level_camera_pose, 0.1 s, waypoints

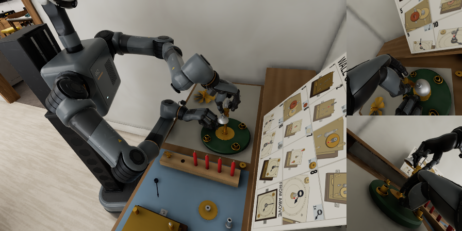R 97 587 567, 63 70 -33, 62 -71 -33, 12, tips 17 33 123, 25 61 124, 6 61 124, -13 40 67. L 141 469 539, 0 100 -1, -95 0 -31, 24, tips 17 -27 123, 25 -67 125, 6 -67 124, -13 -41 67. Base. Camera 629, -9 66 75, 99 14 0
R524647392563570467562429467012t500500500i500500500m500500500r500500500 L535617385500600499405500469024t500500500i500500500m500500500r500500500 B500500500

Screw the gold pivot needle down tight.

R524648391562571468564430468026t498487503 L535618384500600499405500469021t500498500i500503500m500502500
